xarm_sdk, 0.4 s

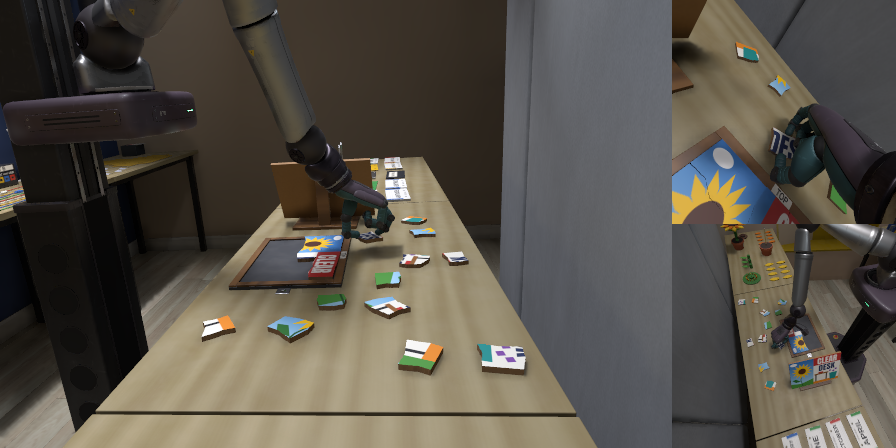R 525 32 25, 1 0 -100, 95 32 1, 19, tips 17 22 107, 17 70 108, 6 44 68, -10 40 61, -21 40 55. Base. Camera 580 -870 319, -13 95 -27, 99 11 -7
arm.set_servo_cartesian([524.5, 32.4, 25.2, 179.7, 0.1, 109.0])
arm.set_gripper_position(169)
arm.move_thumb(16.7, 22.4, 106.8)
arm.move_index(17.0, 69.6, 108.1)
arm.move_middle(6.2, 43.6, 67.8)
arm.move_ring(-9.9, 40.1, 60.7)
arm.move_little(-20.8, 39.7, 55.0)
base.move(0.0, 0.0, 0.0)

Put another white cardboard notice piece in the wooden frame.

arm.set_servo_cartesian([423.0, -50.0, 29.9, 179.7, -0.1, 88.9])
arm.set_gripper_position(40)
arm.move_thumb(16.7, 29.0, 104.4)
arm.move_index(18.2, 61.5, 105.3)
arm.move_middle(6.2, 43.6, 63.3)
arm.move_ring(-9.9, 41.1, 57.7)
arm.move_little(-21.3, 40.8, 52.0)
base.move(0.1, 0.0, 0.0)
